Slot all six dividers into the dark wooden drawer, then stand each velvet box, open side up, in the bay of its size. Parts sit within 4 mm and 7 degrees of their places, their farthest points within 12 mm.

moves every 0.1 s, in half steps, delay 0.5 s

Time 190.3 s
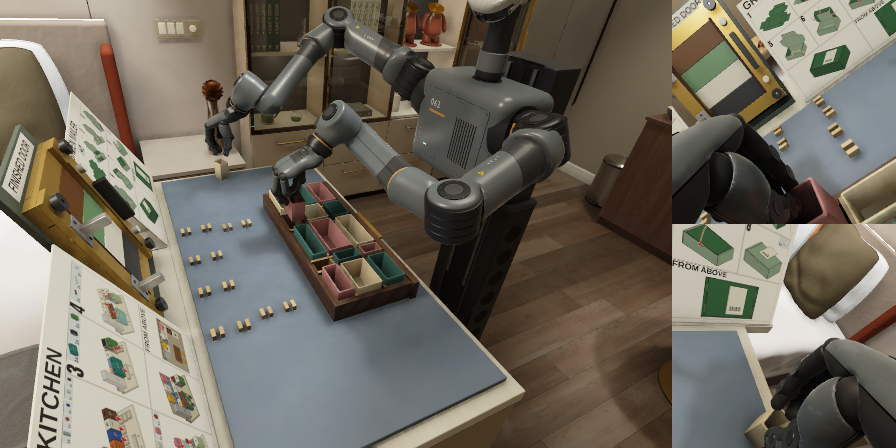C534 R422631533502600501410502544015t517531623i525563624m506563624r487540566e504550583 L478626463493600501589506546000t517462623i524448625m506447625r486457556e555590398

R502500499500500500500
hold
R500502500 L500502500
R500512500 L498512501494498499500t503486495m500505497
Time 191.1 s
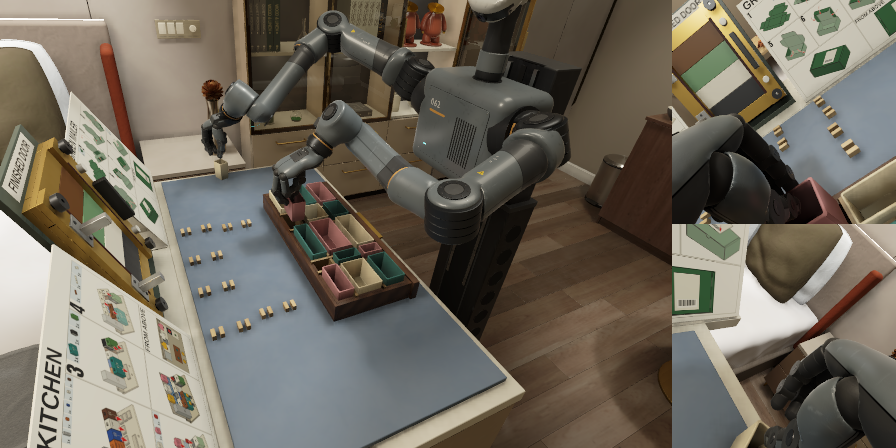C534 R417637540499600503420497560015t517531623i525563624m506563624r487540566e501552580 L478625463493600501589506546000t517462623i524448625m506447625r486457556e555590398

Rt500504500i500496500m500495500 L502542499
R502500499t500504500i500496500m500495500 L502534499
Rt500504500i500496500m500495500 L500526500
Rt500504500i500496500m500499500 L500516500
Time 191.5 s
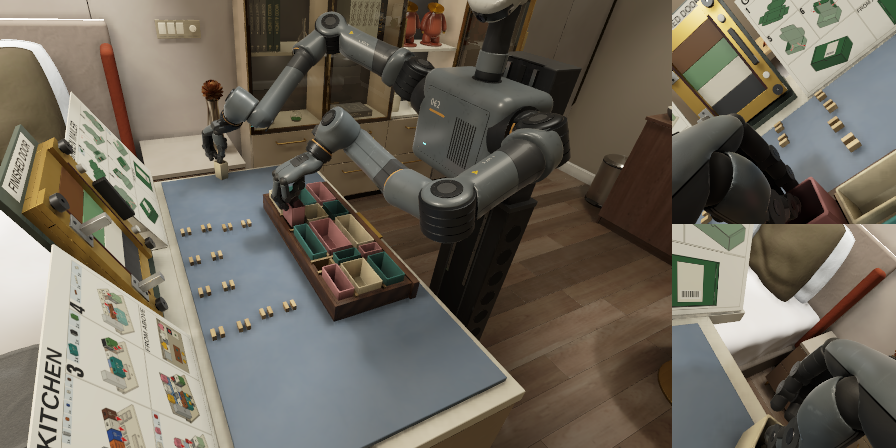C534 R417642540499600503420498560010t517533623i525560624m506560624r487540566e500553578 L478631464492600495588509547000t517462623i524448625m506447624r486457556e553591400

R500498500t500502499i500499499m500499499 L501508502
R500492500t501508497i500497499m500496498r500501498
R500482500t502514494i500494497m500493496r500500497
R501466502t502515494m500493496
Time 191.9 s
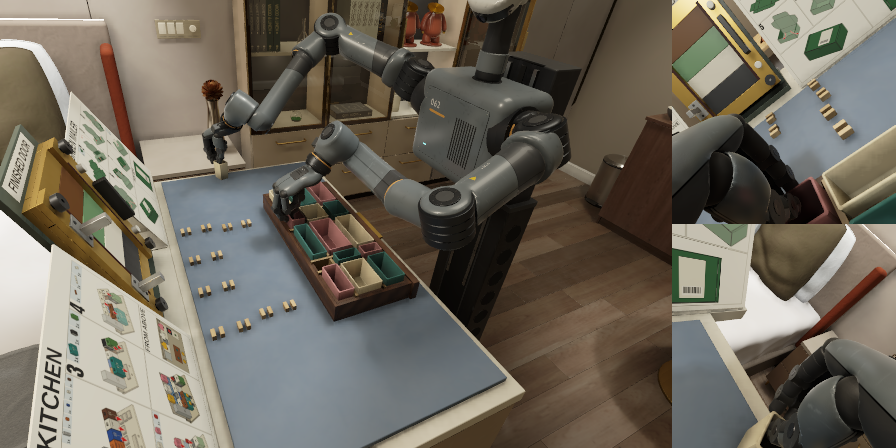C534 R417643540499600503420497560001t517537624i524556625m506554625r487540566e499553578 L478638463492600495588509547000t517462623i524448625m506447624r486457556e554595401

R501454502i499492497m500493496r500500497
R500444500m500493497r500500497
R502442499t501513495
R500448500r500500497
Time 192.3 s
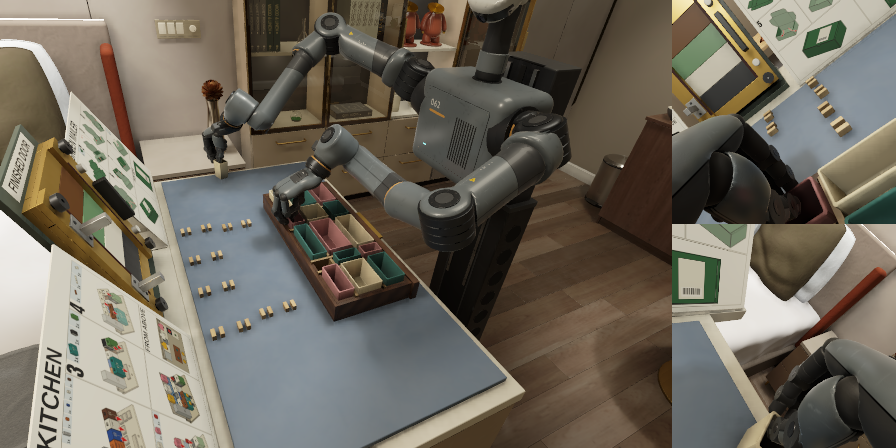C534 R417642540499600503420497560000t517539623i524555625m506553624r487541565e499553578 L478640463492600495588509547000t517462623i524448625m506447624r486457556e555596401

R500462500
R500480500
Rr500501498
hold
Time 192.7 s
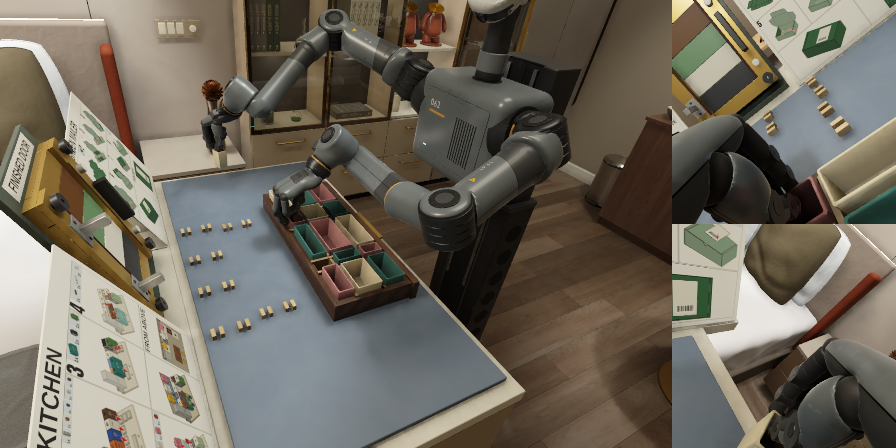C534 R417632540499600503420497560000t517540623i524555624m506553624r487540561e501551580 L478640464492600495588509547000t517462623i524448625m506447624r486457556e555596401

hold
R511500485500496500500r500501499e500494497 L500500500t501493498i500505498m500502499
R523500467500490500500e503490498 Lt500501500i500501500m500501500
R538498446500484500500e502494499 L500496500i500499500m500499500
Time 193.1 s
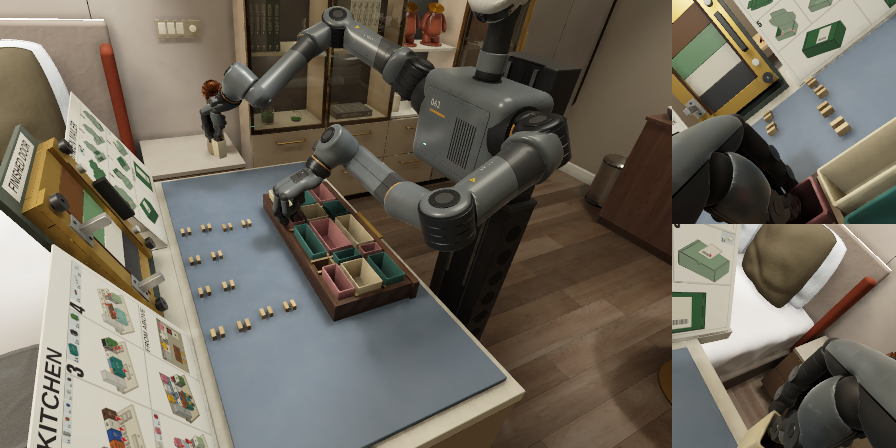C534 R417625540499600503420497560000t517539623i524555624m506553624r487540559e503549582 L478640464492600495588509547000t517462623i524448625m506447624r486457556e555596401

R549500431500480500500e500494497 L502490499t500501500i500498500m500498500
R557500418500476500500e498492494 L500472500t500501500i500498500m500497500e496482498
R561498413500474500500e496492488 L501456494t500499500i500501500m500500499e497474495
R562498411500474500500e493492483 L511456475t500505500i501494500m500494500r500500501
R562500411500474500500e489492478 L524466451500500497500t500511500i501489499m500489500r500501505
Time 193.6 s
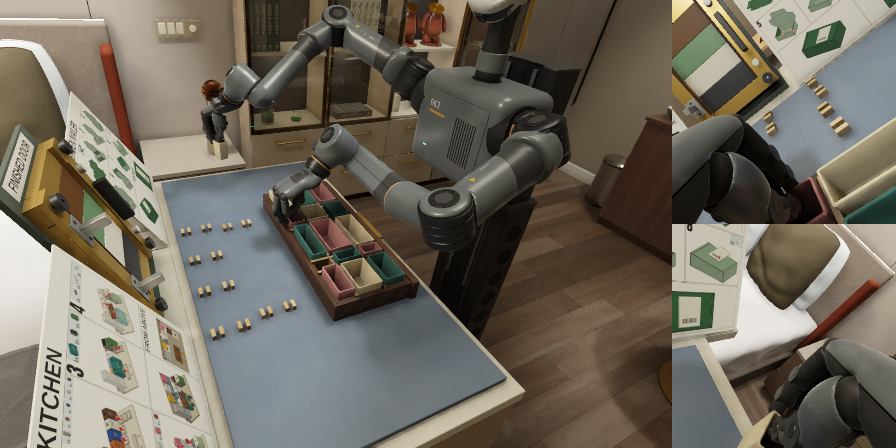C534 R419625537499600503418497557000t517539623i524555624m506553624r487542557e504548582 L478640464492600495588509547000t517463623i524447625m506446624r486457556e555596401

R563498409500474500500e487492475 L535476426t500517500i502483500m500483501r500503506
R561498410500474500500e485490469 L544486410t500518500i502482500m500482500r500502507
R562500411500474500500e484490464 L546490403500500497500t500512500i501486500r500501505
R561498413500474500500e484490460 L546490403t500505500r500500504
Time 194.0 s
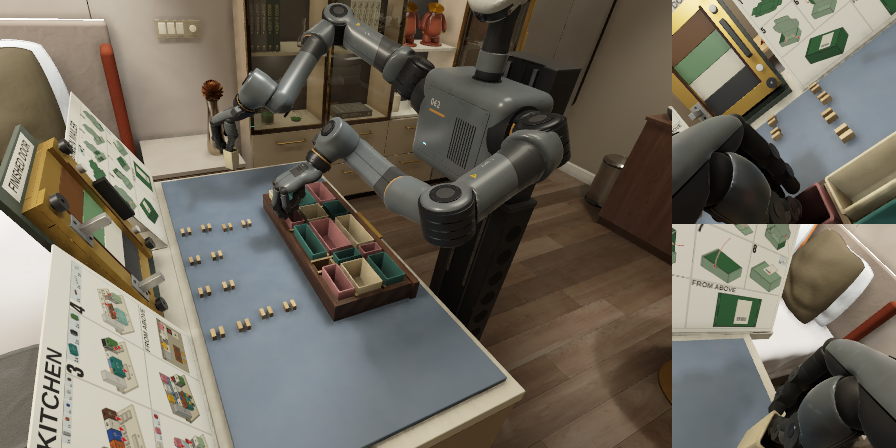C534 R430625520498600503409497542000t517539623i524555624m506553624r487542557e503547580 L478634463492600495588509547003t517464623i524446625m506444624r486457556e554593400

R561498413500474500500e483490456 L546492406500500497500m500498500
R562498411500474500500e482492451 L548492405
R561498413500474500500e484492447 L545492404502500499500
R562500411499474498500e485492442 L546492403502500496500
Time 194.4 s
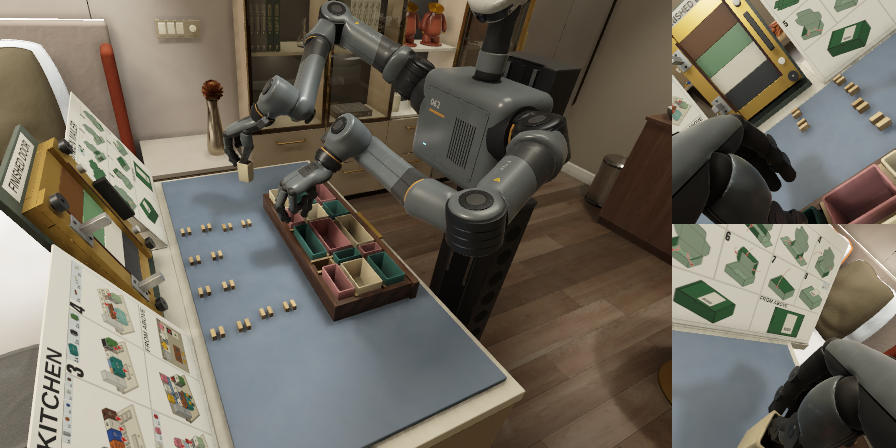C534 R444625501497600502403497524000t517539623i524555624m506553624r487542557e500545574 L485629449493600496588508547034t517480623i526430625m506428625r487459563e565590389

R561500413499474498500e489494439 L548492405
R561498413500474500500e489496437 L546490403
R559498414500474500500e492498434 L545492404502498499500
R561498413498474501500e496498432 L545490404503498498500
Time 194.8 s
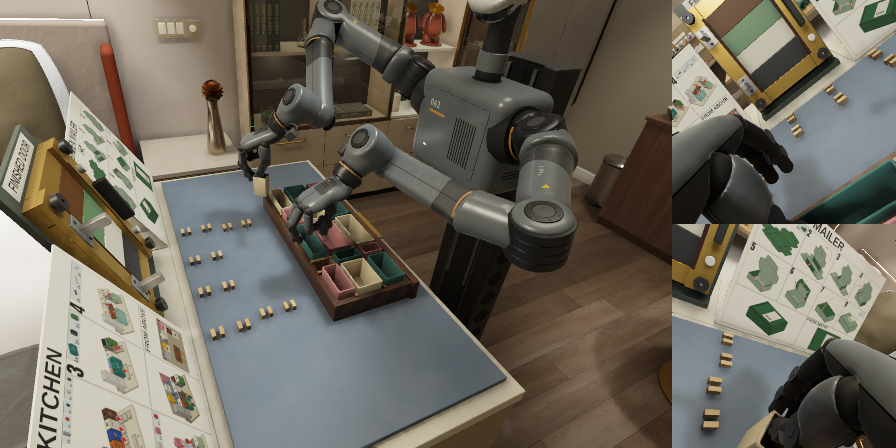C534 R457625482496600502400496505000t517539623i524555624m506553624r487542557e497543564 L495627428495600496588506547046t517485623i526422624m506422624r487459566e585585377

R561498413498474501500e498500432 L546492406
R559498411500474500500e502502430 L545490404500500497500
R559500411500474500500e504502430 L544492410
R561500413497474500500e509504430 L540492418
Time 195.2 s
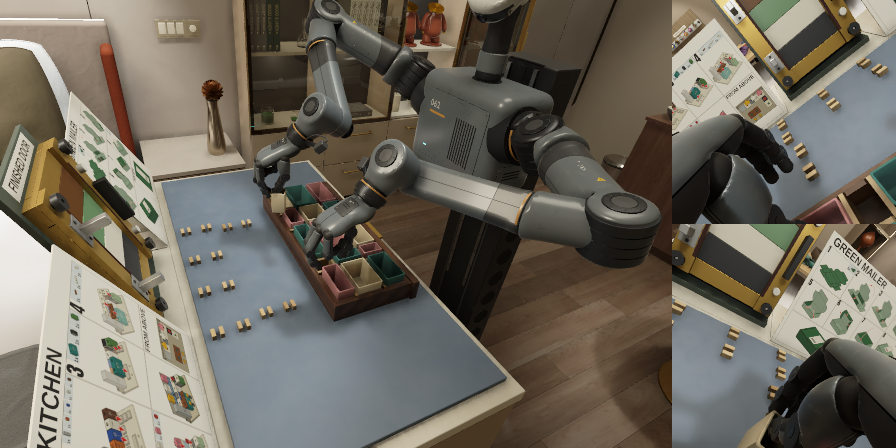C534 R470625463496600502401497485000t517539623i524555624m506553624r487542557e494541551 L505625407496600497588505547047t517485623i526422624m506422624r487459566e608576372

R557502418497476500500e509508437 L531494436
R551506427500478500500e511512440 L520496459500500497500
R538512446500482500500e509512454 L509498479
R523514467498490501500
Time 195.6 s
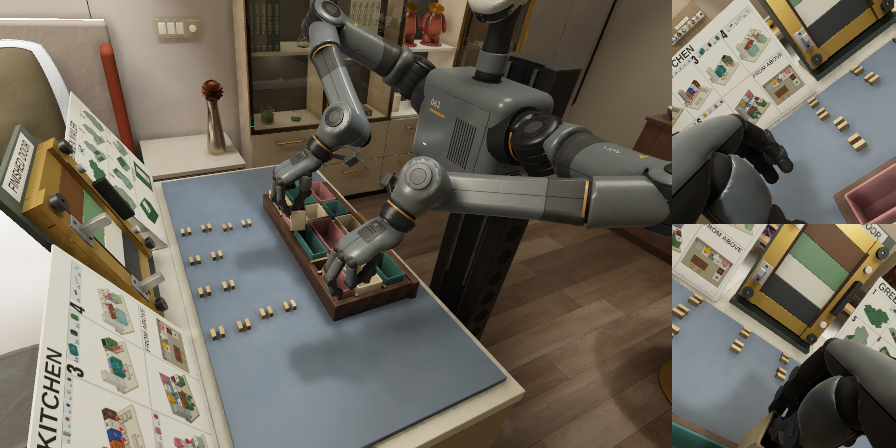C534 R484624444496600501406496466000t517539623i524555624m506553624r487542557e494541535 L515624387498600499588502547046t517485623i526422624m506422624r487459566e626564375

R510510486497496500500
hold
hold
hold
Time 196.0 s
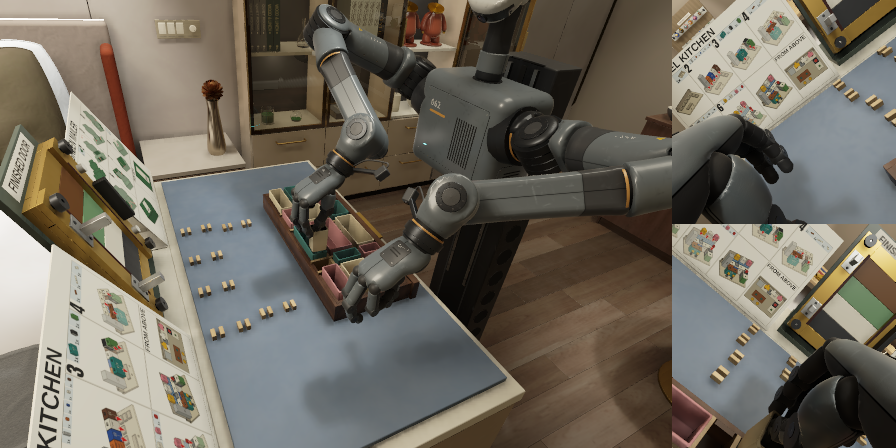C534 R495625427496600500413496451000t517539623i524555624m506553624r487542557e496543521 L522622374498600499588502547046t517485623i526422624m506422624r487459566e634556379

R501510502
R501524502498500501500
R500532500
R498534501
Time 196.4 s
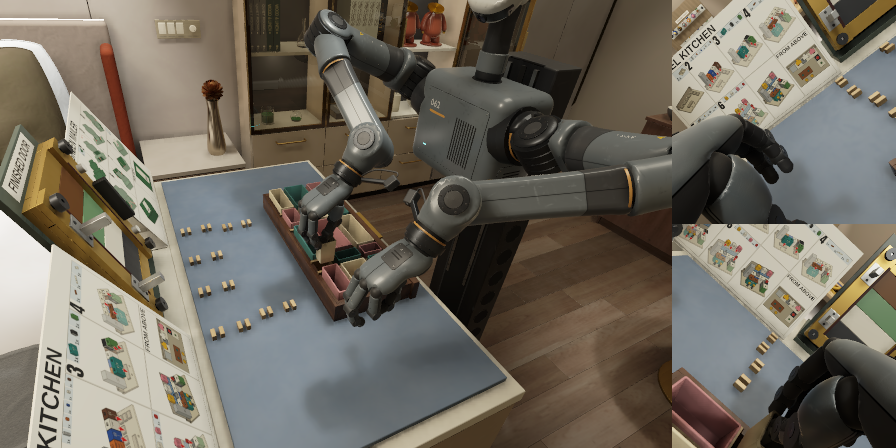C534 R499627421496600499416496446000t517539623i524555624m506553624r487542557e497545517 L523622372499600499588501547046t517485623i526422624m506422624r487459566e634556380

R498536501
R501540502e497518490
R501536502
R500526500
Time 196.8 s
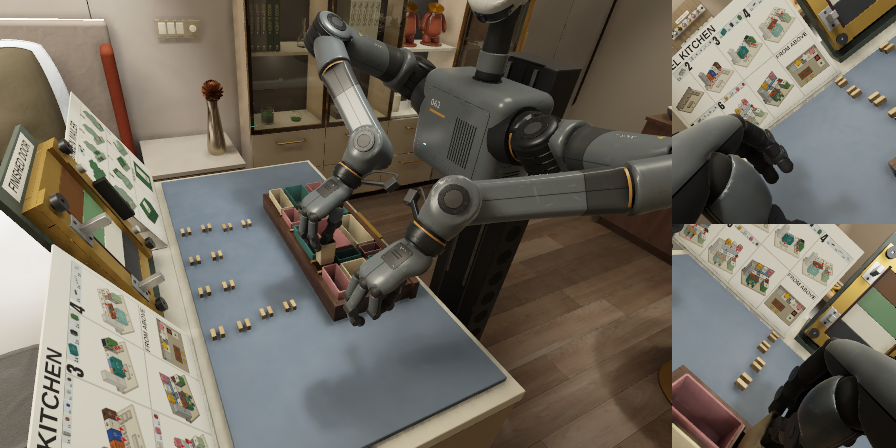C534 R500629421496600498416495446000t517539623i524555624m506553624r487542557e497546516 L523622372499600499588501547046t517485623i526422624m506422624r487459566e634556380

R500516500
R500508500
hold
hold
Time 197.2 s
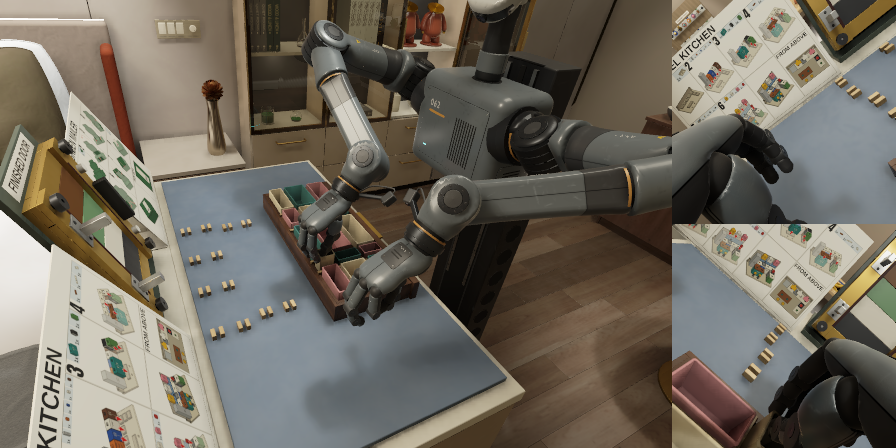C534 R499637421496600498416495446000t517539623i524555624m506553624r487542557e496550514 L522622372499600499588501547046t517485623i526422624m506422624r487459566e634556380

Rt501510497i500494498m500495498r500501500
Rt500503499i500498499m500498499r500501500
Rt500499500i500501500m500501500r500499500
Rt500499500r500499500
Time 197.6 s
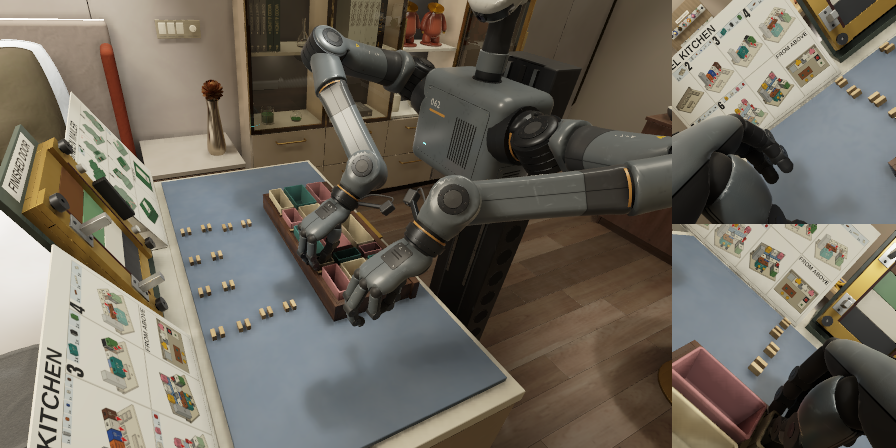C534 R499641421496600498416495446000t517539623i524555624m506553624r487542557e495553513 L523622372499600499588501547046t517485623i526422624m506422624r487459566e634556380

Rt500499500i500502500m500502500
Rt500498500i500502500m500503500
Rt500495500i500505500m500506500r500500502
Rt500495500m500506500r500499505
Rt500497500r500499505
Rr500499506
R500498500r500499505
R500496500
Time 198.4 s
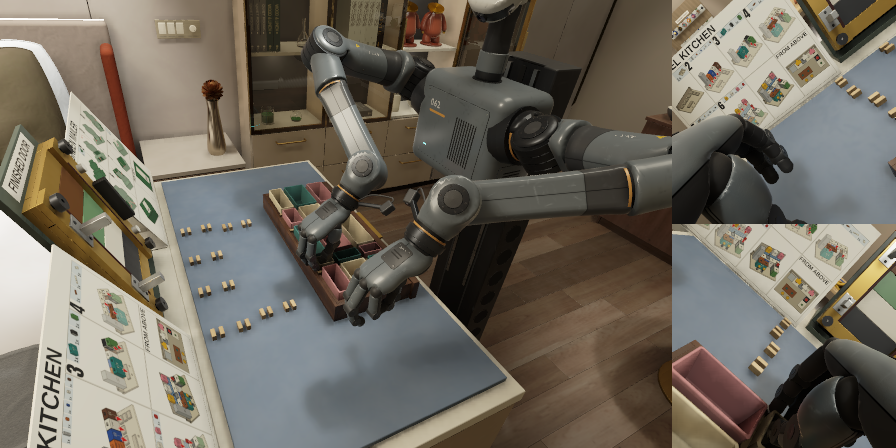C534 R499641421496600498416495446004t516536623i524557624m506556624r487542557e495553513 L523622372499600499588501547046t517485623i526422624m506422624r487459566e634556380

R500490500r500500502
R501474502
R500458503t500496500i500504500m500504500
R497456507t500491500i501509500m500509500e504470517 L501500502
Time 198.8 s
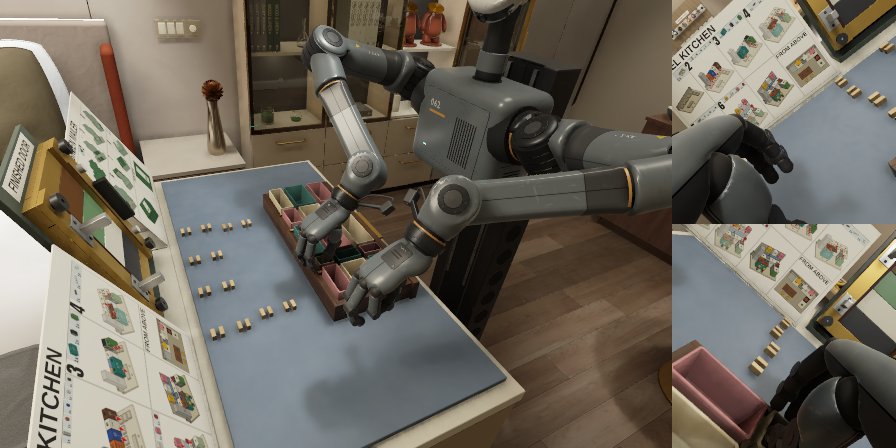C534 R499641421496600498416495446012t516533623i525561624m506561624r487540563e495553513 L523622372499600499588501547046t517485623i526422624m506422624r487459566e634556380

R494460512t500486500i501514500m500514500
R493466517t500486500i501513500m500513500
R491466519m500509500
R490466520
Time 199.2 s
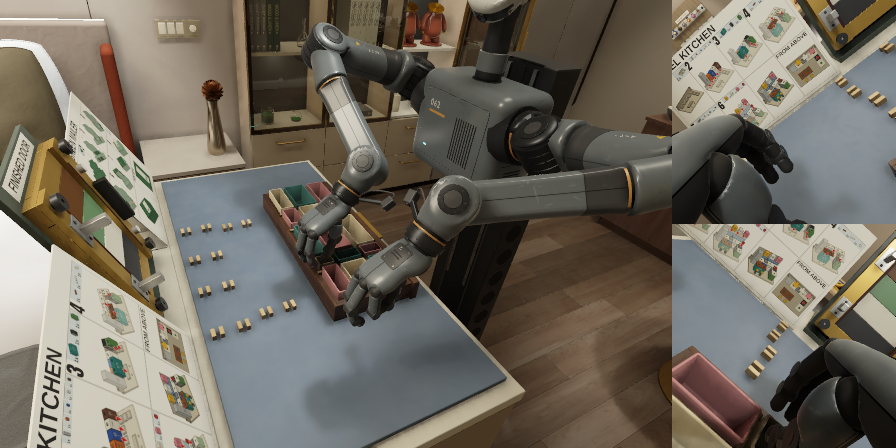C534 R499638421496600498416495446012t516532623i525561624m506561624r487540566e495551514 L523622372499600499588501547046t517485623i526422624m506422624r487459566e634556380

R489466523
R491470521
R490476517
R492482513e503484515
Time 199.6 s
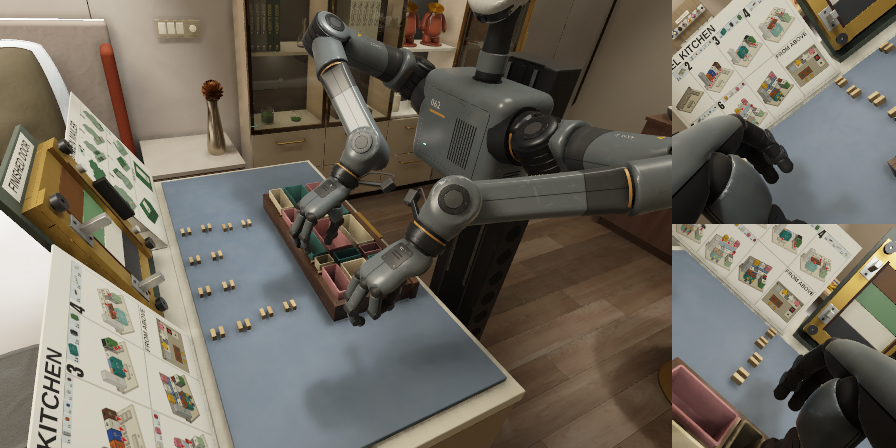C534 R498629424496600498416495446041t516518623i526576625m506576624r487540566e496546519 L523622372499600499588501547046t517485623i526422624m506422624r487459566e634556380

R495486511
R497492507
hold
hold
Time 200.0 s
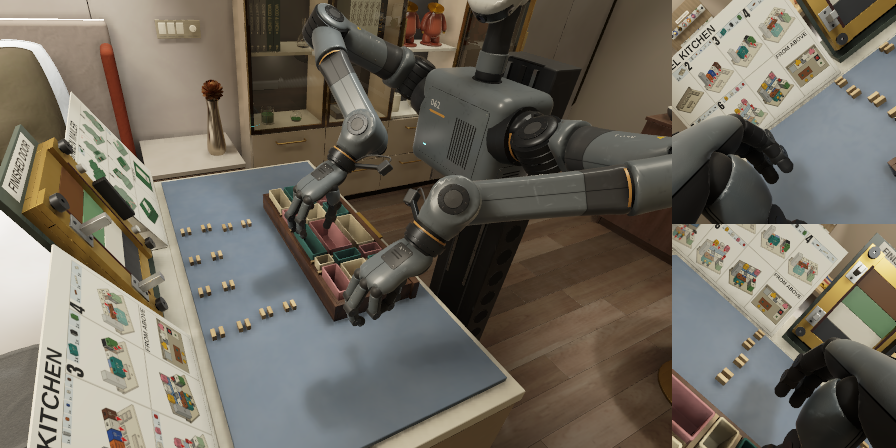C534 R496622428495600498416495446047t516515623i526578624m506579625r487540566e495542525 L523622372499600499588501547046t517485623i526422624m506422624r487459566e634556380

hold
hold
hold
hold
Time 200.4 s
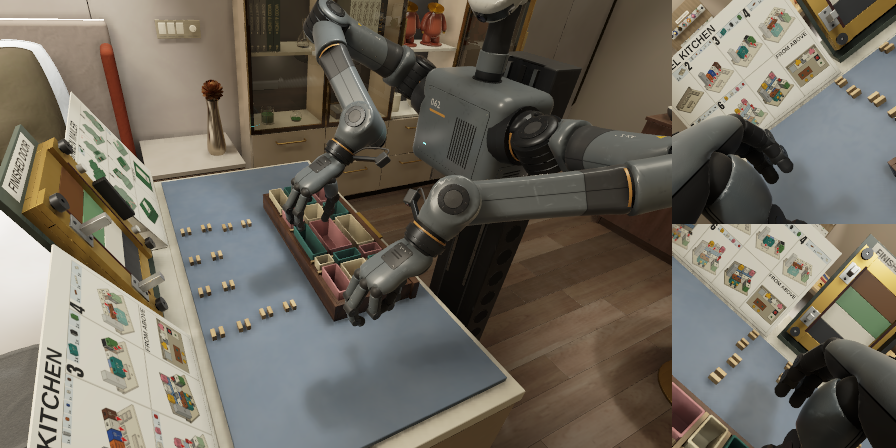C534 R495620430495600498416495446047t516515623i526578624m506579625r487540566e496540528 L523622372499600499588501547046t517485623i526422624m506422624r487459566e634556380

hold
hold
hold
hold
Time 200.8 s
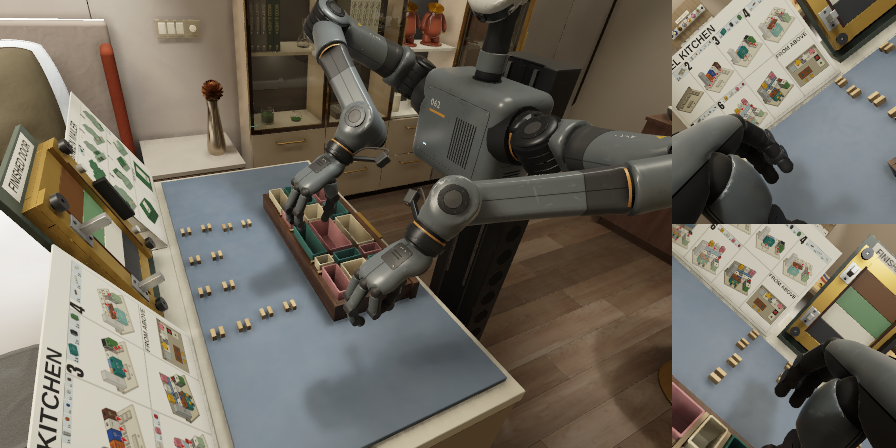C534 R495620430495600498416495446047t516515623i526578624m506579625r487540566e496540528 L523622372499600499588501547046t517485623i526422624m506422624r487459566e634556380

hold
R500498500
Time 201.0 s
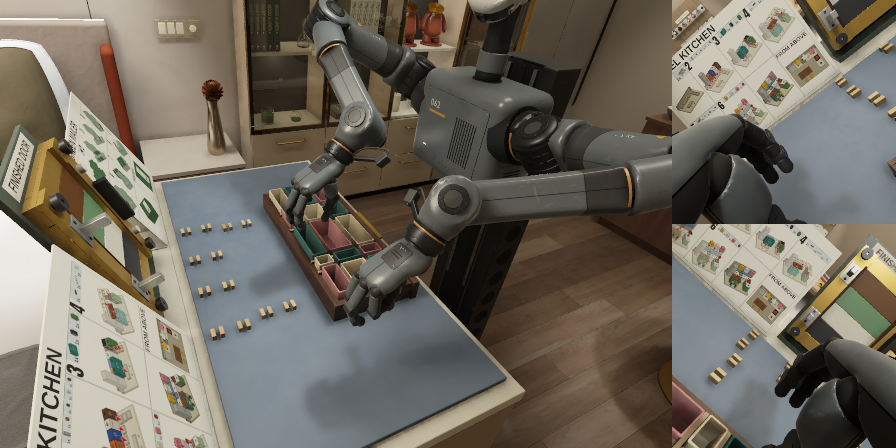C534 R495620430495600498416495446047t516515623i526578624m506579625r487540566e496540528 L523622372499600499588501547046t517485623i526422624m506422624r487459566e634556380

done
